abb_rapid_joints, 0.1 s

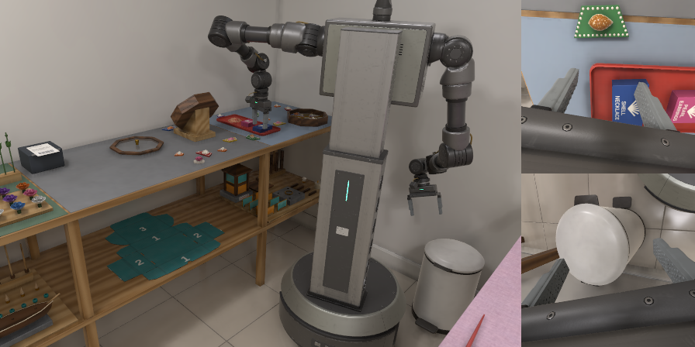R joints 0 13 -23 70 -45 -88 73, 259 -278 534, -29 -31 -90, 8 93 -35, 110. L joints 57 98 -98 129 -54 -21 84, 200 522 838, 0 0 -100, 50 87 0, 74. Torso joints 764. Base. Camera -1550 -255 1423, 84 37 -40, 41 -91 3
T_ROB_R: MoveAbsJ [0.4,13.0,-23.2,70.1,-44.6,-88.0,73.3], vmax, fine, tool0;
T_ROB_R: g_MoveTo 110.0;
T_ROB_L: MoveAbsJ [57.1,98.1,-98.4,129.1,-53.7,-20.9,83.8], vmax, fine, tool0;
T_ROB_L: g_MoveTo 73.6;
Set_torso [764.4];
Set_base [0.0,0.0,0.0];

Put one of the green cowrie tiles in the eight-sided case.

T_ROB_R: MoveAbsJ [0.4,13.0,-23.1,70.2,-44.7,-88.1,73.3], vmax, fine, tool0;
T_ROB_L: MoveAbsJ [57.6,103.4,-107.9,129.5,-44.2,-22.3,85.1], vmax, fine, tool0;
